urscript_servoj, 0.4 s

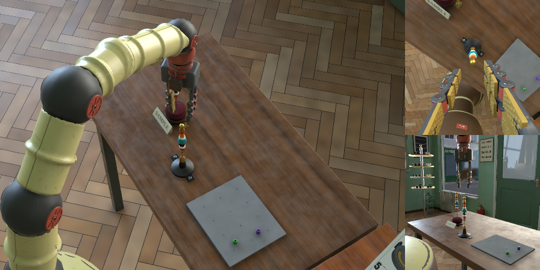R joints -5 16 19 84 0 60 168, 640 59 302, 0 0 -100, 30 -95 0, 40. Torso joints 264. Camera -192 -575 1602, 49 33 -81, 58 -82 2
servoj([-0.0938, 0.2790, 0.3394, 1.4639, 0.0034, 1.0523, 2.9251])
rq_move(179)
set_torso([0.264])

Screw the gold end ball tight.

servoj([-0.0950, 0.2745, 0.3205, 1.4467, 0.0033, 1.0972, 2.9260])
